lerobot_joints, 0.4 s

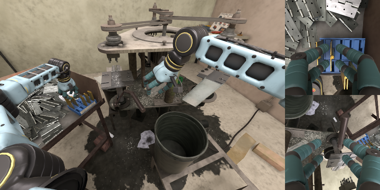R joints 111 -3 -91 67 114 -70 -71, 473 179 298, 9 44 -89, -78 59 21, 39, tips 19 -28 131, 19 28 131, -19 28 131, -19 -28 131. L joints 98 89 -103 68 -102 80 -22, 379 705 114, 1 26 -97, 100 -4 0, 11, tips 18 14 131, 19 -14 131, -19 -14 131, -19 14 131. Torso joints 518. Base. Head 29 40. Camera 128 44 573, 67 36 -65, 48 -88 0
{"right_j1.pos": 111.2, "right_j2.pos": -2.6, "right_j3.pos": -90.5, "right_j4.pos": 66.5, "right_j5.pos": 114.0, "right_j6.pos": -70.2, "right_j7.pos": -70.8, "right_grip.pos": 35, "right_thumb_x.pos": 18.6, "right_thumb_y.pos": -28.0, "right_thumb_z.pos": 131.1, "right_index_x.pos": 18.6, "right_index_y.pos": 27.7, "right_index_z.pos": 131.1, "right_middle_x.pos": -18.6, "right_middle_y.pos": 27.7, "right_middle_z.pos": 131.1, "right_ring_x.pos": -18.6, "right_ring_y.pos": -27.7, "right_ring_z.pos": 131.1, "left_j1.pos": 98.3, "left_j2.pos": 89.0, "left_j3.pos": -102.7, "left_j4.pos": 67.7, "left_j5.pos": -102.1, "left_j6.pos": 80.1, "left_j7.pos": -21.7, "left_grip.pos": 10, "left_thumb_x.pos": 18.3, "left_thumb_y.pos": 13.6, "left_thumb_z.pos": 130.6, "left_index_x.pos": 18.6, "left_index_y.pos": -13.6, "left_index_z.pos": 130.7, "left_middle_x.pos": -18.6, "left_middle_y.pos": -13.5, "left_middle_z.pos": 130.7, "left_ring_x.pos": -18.6, "left_ring_y.pos": 13.5, "left_ring_z.pos": 130.9, "t1.pos": 518.1, "forward.pos": 0.0, "left.pos": 0.0, "turn_left.pos": 0.0, "pan.pos": 28.6, "tilt.pos": 40.2}

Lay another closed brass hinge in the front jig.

{"right_j1.pos": 111.2, "right_j2.pos": -2.6, "right_j3.pos": -90.5, "right_j4.pos": 66.5, "right_j5.pos": 114.0, "right_j6.pos": -70.2, "right_j7.pos": -70.8, "right_grip.pos": 36, "right_thumb_x.pos": 18.6, "right_thumb_y.pos": -27.9, "right_thumb_z.pos": 131.2, "right_index_x.pos": 18.6, "right_index_y.pos": 28.2, "right_index_z.pos": 131.3, "right_middle_x.pos": -18.6, "right_middle_y.pos": 28.2, "right_middle_z.pos": 131.3, "right_ring_x.pos": -18.6, "right_ring_y.pos": -28.2, "right_ring_z.pos": 131.3, "left_j1.pos": 99.9, "left_j2.pos": 90.3, "left_j3.pos": -99.6, "left_j4.pos": 80.8, "left_j5.pos": -113.1, "left_j6.pos": 85.7, "left_j7.pos": -10.3, "left_grip.pos": 12, "left_thumb_x.pos": 18.3, "left_thumb_y.pos": 15.2, "left_thumb_z.pos": 131.1, "left_index_x.pos": 18.6, "left_index_y.pos": -14.6, "left_index_z.pos": 130.8, "left_middle_x.pos": -18.6, "left_middle_y.pos": -15.5, "left_middle_z.pos": 131.0, "left_ring_x.pos": -18.6, "left_ring_y.pos": 15.2, "left_ring_z.pos": 130.9, "t1.pos": 518.1, "forward.pos": -0.1, "left.pos": -0.1, "turn_left.pos": 0.0, "pan.pos": 28.6, "tilt.pos": 40.2}
